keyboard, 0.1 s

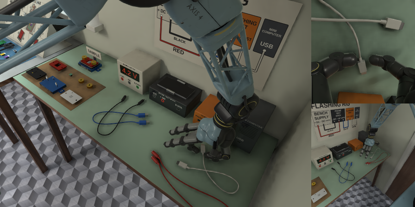R 182 669 440, -18 98 1, -92 -17 34, 21, tips 0 -23 157, 30 124 157, 0 21 160, -30 124 157. Camera 676, 2 69 72, 100 -3 0

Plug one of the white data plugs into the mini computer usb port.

> r7
